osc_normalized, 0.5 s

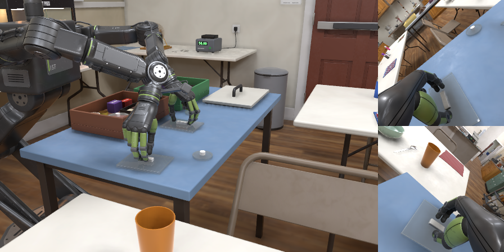R 563 -337 29, -1 -1 -100, -9 -100 1, 25, tips 15 27 124, 24 67 125, 6 67 126, -10 40 66, -22 39 59. L 581 -26 26, 0 0 -100, -98 20 0, 51, tips 15 -14 124, 24 -80 126, 6 -80 125, -10 -40 66, -22 -39 60. Base. Camera 888 -1142 417, -23 91 -34, 97 24 -1

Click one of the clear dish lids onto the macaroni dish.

[-0.002, -0.001, -0.014, 0.000, 0.000, 0.000, 0.66, 0.000, 0.025, 0.000, 0.000, -0.033, -0.001, 0.000, -0.037, 0.000, 0.000, 0.000, 0.000, 0.000, 0.000, 0.000, -0.001, 0.000, -0.019, 0.000, 0.000, 0.000, 0.13, -0.003, -0.035, 0.001, 0.000, 0.029, 0.005, 0.000, 0.031, 0.000, 0.000, 0.000, 0.000, 0.000, 0.000, 0.000, 0.000, 0.000, 0.000]
